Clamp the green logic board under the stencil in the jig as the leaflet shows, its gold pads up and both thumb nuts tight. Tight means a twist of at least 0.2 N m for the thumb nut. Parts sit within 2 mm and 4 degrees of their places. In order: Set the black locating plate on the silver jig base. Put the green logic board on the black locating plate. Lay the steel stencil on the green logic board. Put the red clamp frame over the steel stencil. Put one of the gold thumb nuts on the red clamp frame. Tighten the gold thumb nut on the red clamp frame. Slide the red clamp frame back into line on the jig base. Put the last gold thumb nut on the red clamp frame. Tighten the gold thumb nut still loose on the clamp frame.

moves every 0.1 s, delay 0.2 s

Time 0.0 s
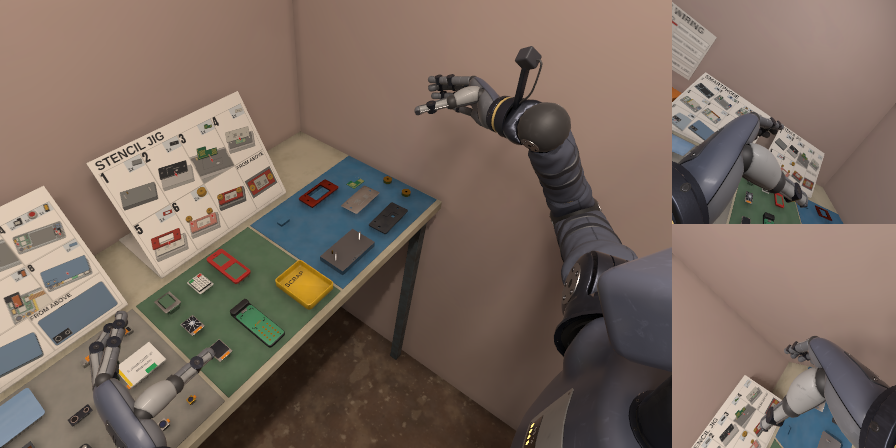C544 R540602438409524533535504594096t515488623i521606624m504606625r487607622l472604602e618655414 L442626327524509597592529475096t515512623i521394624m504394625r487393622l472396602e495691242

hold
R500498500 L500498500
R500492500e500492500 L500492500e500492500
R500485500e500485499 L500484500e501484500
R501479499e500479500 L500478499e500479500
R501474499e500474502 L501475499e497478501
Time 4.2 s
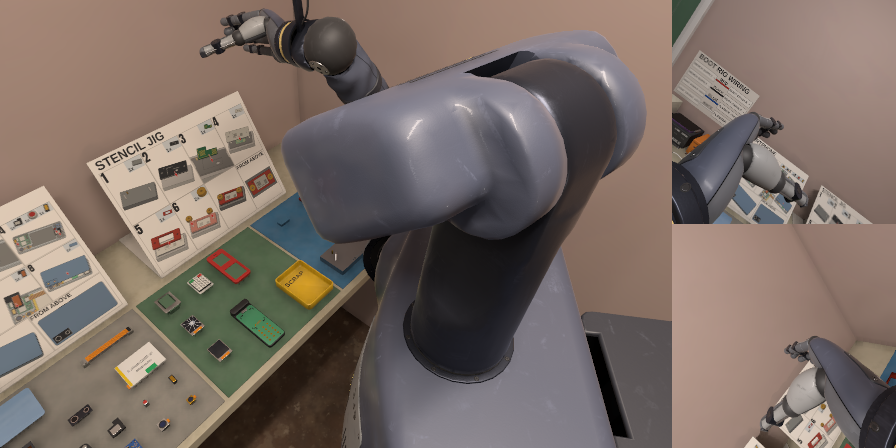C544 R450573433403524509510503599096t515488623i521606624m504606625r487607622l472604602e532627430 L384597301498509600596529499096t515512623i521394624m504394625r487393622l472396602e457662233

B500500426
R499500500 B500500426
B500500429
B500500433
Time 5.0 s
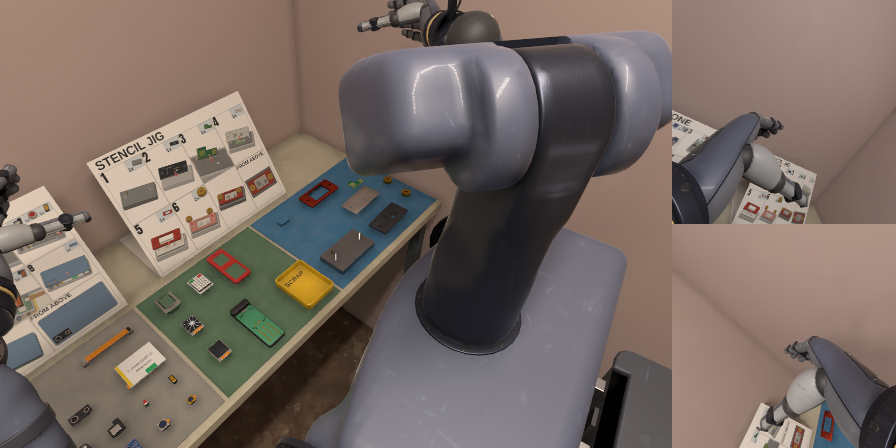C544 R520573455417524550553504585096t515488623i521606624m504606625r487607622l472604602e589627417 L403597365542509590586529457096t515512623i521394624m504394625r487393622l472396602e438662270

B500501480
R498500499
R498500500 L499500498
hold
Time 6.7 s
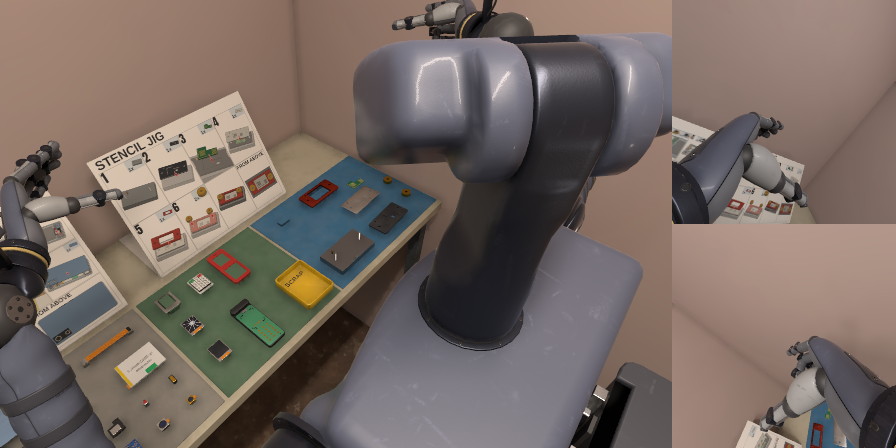C544 R533573455422524557560504580072t515488623i515605624m506544580r490540571l479538571e602627411 L409597375549509587582529450096t515512623i521394624m504394625r487393622l472396602e436662280

Rr500500496l501500496
Rr500500498l500501497
Rr500500499l500501497
R500501501500500499500l500500499
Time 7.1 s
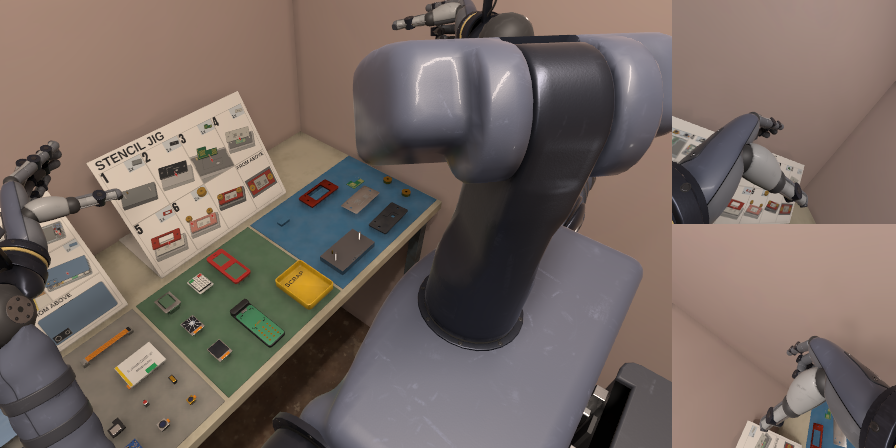C544 R533573455422524557560504580072t515488623i515605624m506543574r490540568l479538562e602627411 L409597375549509587582529450096t515512623i521394624m504394625r487393622l472396602e436662280

R500504502500499497500
R500507504500499495500
R501511506500499493500e496509498
R501515508500498490500e494513497
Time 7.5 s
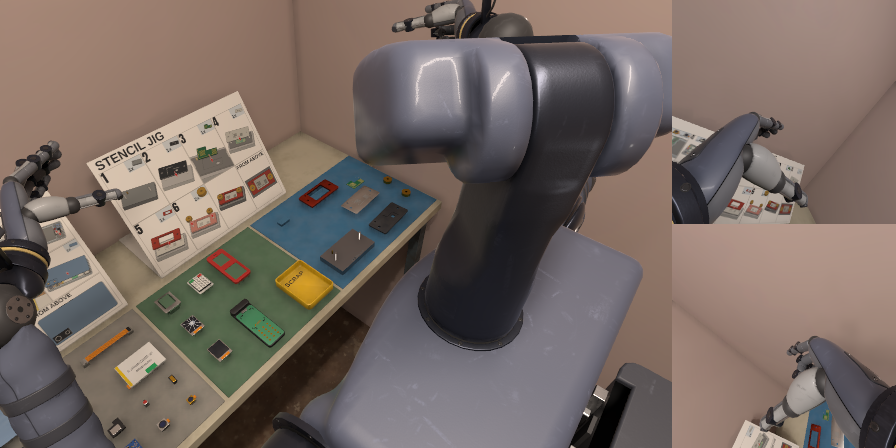C544 R533574456422527557559502581072t515488623i515605624m506543574r490540567l479539560e602627410 L409597375549509587582529450096t515512623i521394624m504394625r487393622l472396602e436662280

R500518510500497488500e495514496
R501522511500497486500e495515495
R501525512500496484500e494517494
R501529513500495481500e493519492
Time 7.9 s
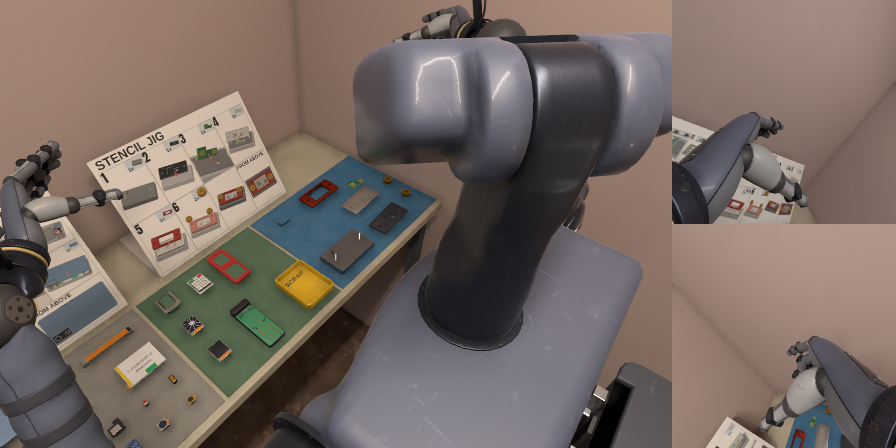C544 R533582460425539554556492583072t515488623i515605624m506543574r490540567l479539560e600632409 L409597375549509587582529450096t515512623i521394624m504394625r487393622l472396602e436662280

R501534513500494480500e492521490
R501537512500493479500e491522489
R501540512500492477500e489523489
R501543511500490476500e488523487
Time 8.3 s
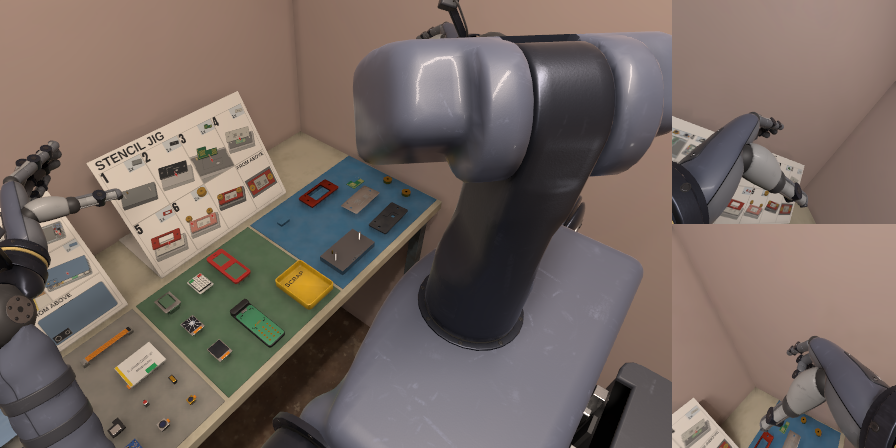C544 R534597465436560548544478587072t515488623i515605624m506543574r490540567l479539560e597640405 L409597375549509587582529450096t515512623i521394624m504394625r487393622l472396602e436662280

R500545509500489475500e488523486
R500547507500488474500e487522485
R500548506500487474500e486522484
R499549504499486475500e486521483
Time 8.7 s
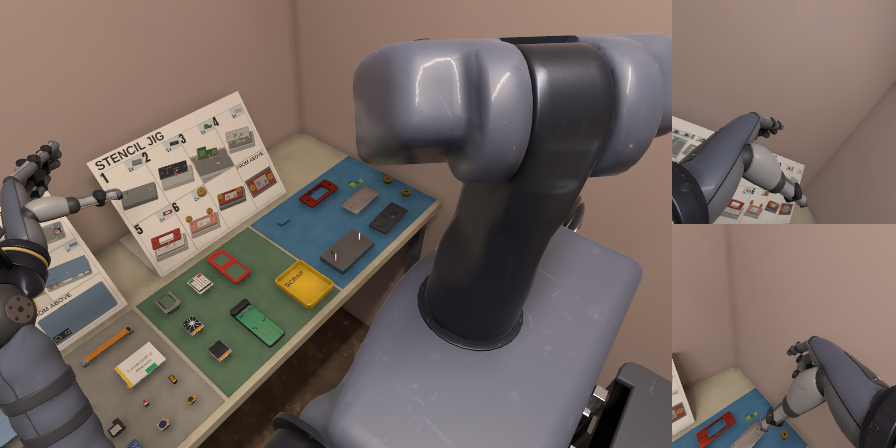C544 R535617470455581539518466592072t515488623i515605624m506543574r490540567l479539560e592651400 L409597375549509587582529450096t515512623i521394624m504394625r487393622l472396602e436662280

R498549501499485475500e485520483
R497548499500484475500e485519482
R496547498500484476500e485518482
R496544496500483478500e486516482
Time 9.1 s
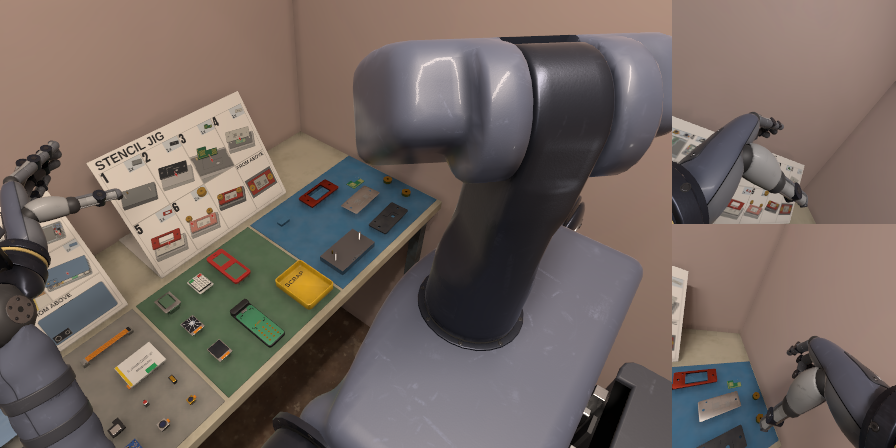C544 R536640471482593531484466593072t515488623i515605624m506543574r490540567l479539560e585660392 L409597375549509587582529450096t515512623i521394624m504394625r487393622l472396602e436662280

R495541495500483479500e486514482
R495539494500484480500e486513483
R495536493500484482500e487512484
R495532493500485485500e489510485
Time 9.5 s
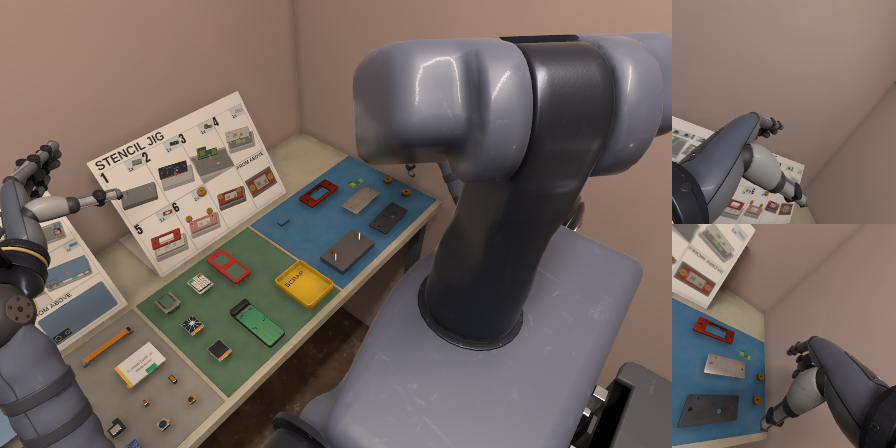C544 R535659469507595529451478584072t515488623i515605624m506543574r490540567l479539560e579667384 L409597375549509587582529450096t515512623i521394624m504394625r487393622l472396602e436662280

R494527493500486487500e490508486
R495523493500488488500e490506488
R495519494500490490500e492505490
R496516495500492492500e494504492
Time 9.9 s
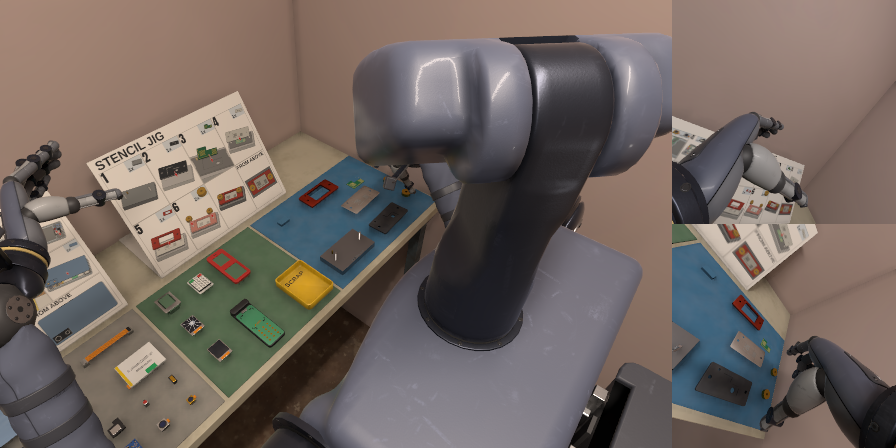C544 R533673466521592532430491571072t515488623i515605624m506543574r490540567l479539560e574672378 L409597375549509587582529450096t515512623i521394624m504394625r487393622l472396602e436662280

R497512496500493494500e495503494
R498507498500496497500e497502496
R499502499500498499500e499501498
hold
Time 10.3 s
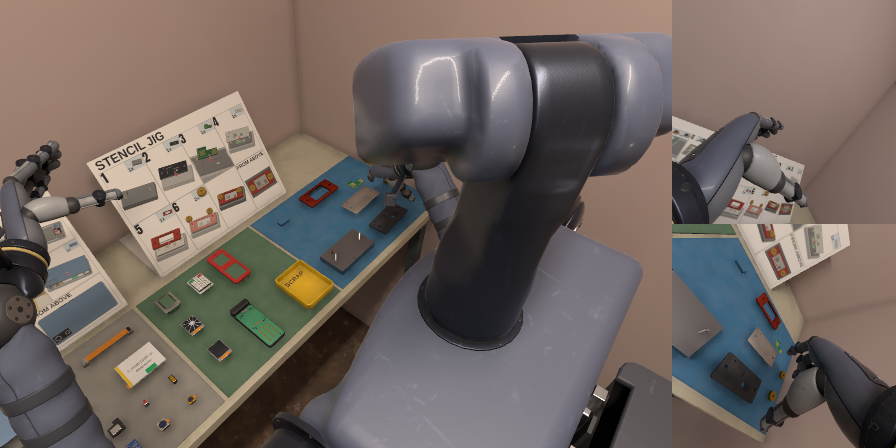C544 R531679464527589535421500562072t515488623i515605624m506543574r490540567l479539560e571674374 L409597375549509587582529450096t515512623i521394624m504394625r487393622l472396602e436662280

hold
R500500500
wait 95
R500504500t500508502i500486502
R501510500t500512502i500483502
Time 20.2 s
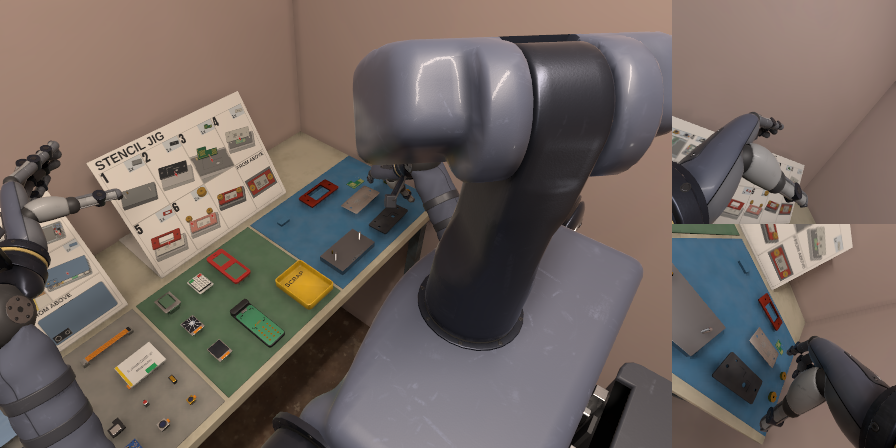C544 R531680464528589536421500561072t515488623i515605624m506543574r490540567l479539560e570674374 L409597375549509587582529450096t515512623i521394624m504394625r487393622l472396602e436662280

R501517499t500512501i500486501
R501525499500501500500t500511500i500496500
R502537500t500499500
R503544500t500503500i500493500m500500499r500501498l500500499
